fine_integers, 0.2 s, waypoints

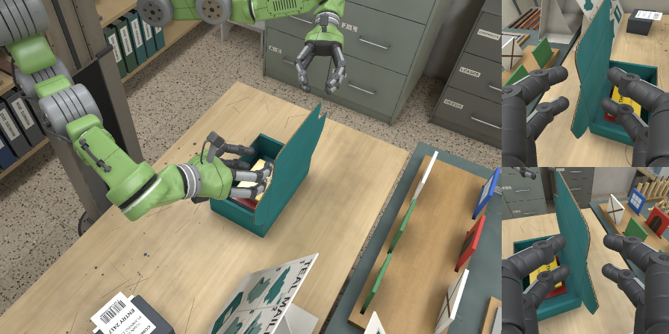R 639 -160 298, 34 85 -41, 94 -33 10, 37, tips 18 -26 146, 18 26 147, -18 26 147, -18 -25 146. L 632 143 287, 33 -84 -42, -94 -30 -13, 39, tips 19 29 147, 18 -26 147, -18 -26 147, -18 26 147. Base. Camera 900 -616 934, -32 55 -77, 85 52 1
63928,-16044,29810,-17953,-13598,-12508,3651,1823,-2649,14631,1842,2601,14666,-1842,2593,14677,-1842,-2549,14642,63232,14333,28717,17785,-14180,12494,3860,1862,2903,14695,1842,-2557,14671,-1842,-2562,14694,-1842,2554,14672,0,0,0

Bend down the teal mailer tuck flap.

63912,-16020,29758,-17944,-13638,-12512,3697,1823,-2630,14626,1842,2628,14673,-1842,2556,14707,-1842,-2578,14649,64047,14243,29745,17813,-13727,12564,3239,1862,2703,14595,1842,-2457,14572,-1842,-2462,14594,-1842,2454,14572,-5,2,1
